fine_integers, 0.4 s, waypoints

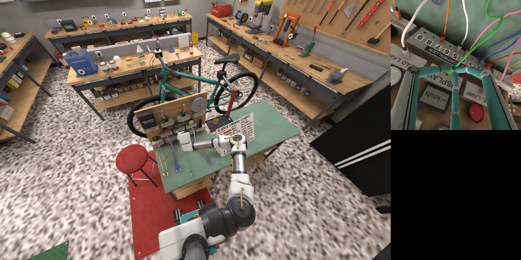R 708 -89 157, 63 5 -77, -7 100 0, 5, tips 0 -19 198, 3 1 199, -4 1 200. Base. Camera 13 -29 1165, 57 -17 -80, -30 -95 -1
70779,-8935,15728,-906,24506,337,510,0,-1911,19802,345,128,19947,-399,79,19989,0,0,0

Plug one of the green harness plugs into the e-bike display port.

72153,-8782,15550,-897,24475,355,1633,0,-787,19494,-1467,-874,19137,1608,-925,19081,31,38,3
